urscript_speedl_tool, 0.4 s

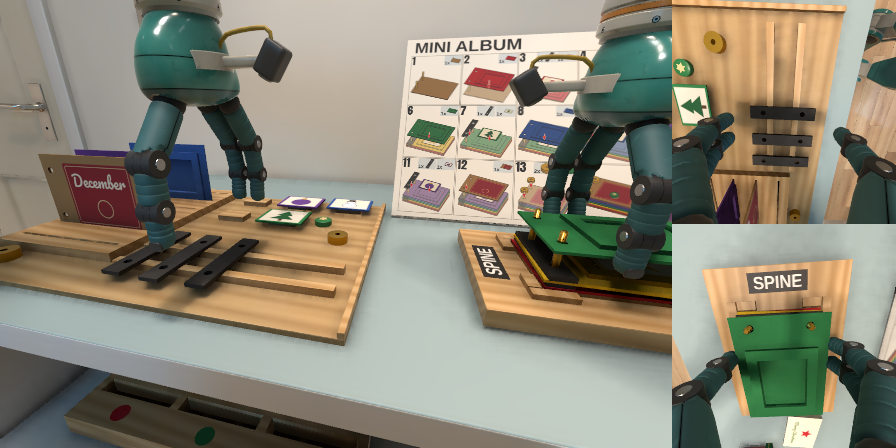R 228 100 255, 2 100 0, 25 0 97, 96, tips 0 -59 146, 12 54 147, -12 54 147. L -115 84 274, 1 100 1, -25 2 -97, 110, tips 0 64 146, 12 -62 147, -12 -63 146. Base. Head 30 21. Camera 1021, 0 36 93, 100 0 0

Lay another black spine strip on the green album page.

speedl(in_tool([0.001, 0.000, 0.035, 0.00, 0.00, 0.00]), a=5) # right
rq_move(92) # right
set_thumb([0.000, 0.000, 0.000]) # right
set_index([0.000, 0.000, 0.000]) # right
set_middle([0.000, 0.000, 0.000]) # right
speedl(in_tool([0.002, 0.000, 0.041, 0.00, 0.00, 0.00]), a=5) # left
rq_move(33) # left
set_thumb([0.000, 0.000, 0.000]) # left
set_index([0.000, 0.000, 0.000]) # left
set_middle([0.000, 0.000, 0.000]) # left
set_base([0.000, 0.000, 0.000])
set_head([0.00, 0.00])
